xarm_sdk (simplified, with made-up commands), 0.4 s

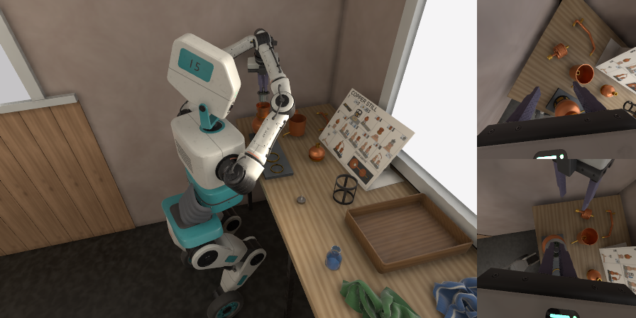R 417 163 309, 20 28 -94, 82 -57 0, 13. L 552 286 241, 13 -19 -97, 38 -89 23, 85. Base. Camera -289 -911 914, 35 70 -62, 87 -50 -6
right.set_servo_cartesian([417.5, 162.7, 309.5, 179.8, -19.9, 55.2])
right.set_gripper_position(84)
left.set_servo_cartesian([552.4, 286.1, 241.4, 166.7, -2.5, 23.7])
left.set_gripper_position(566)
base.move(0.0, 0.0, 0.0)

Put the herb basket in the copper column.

right.set_servo_cartesian([418.0, 164.3, 288.8, 180.1, -20.1, 55.2])
right.set_gripper_position(0)
left.set_servo_cartesian([553.0, 285.4, 241.2, 166.7, -2.5, 23.7])
